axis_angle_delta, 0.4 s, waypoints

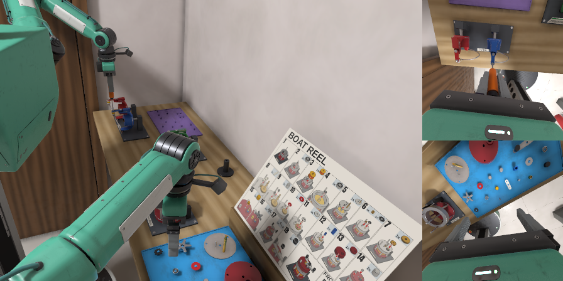R 518 -256 998, 0 0 -100, 0 -100 0, 110. L 215 513 1028, 2 2 -100, 27 -96 -1, 19. Base. Camera 530 -764 1536, 9 86 -50, 100 -6 8

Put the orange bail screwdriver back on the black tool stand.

right position: 0.0 0.0 0.0
left position: 0.1 0.1 -0.1; rotation: -0.04 0.05 -1.00 7.9; gripper: 0.0
base: 0.0 0.0 0.0
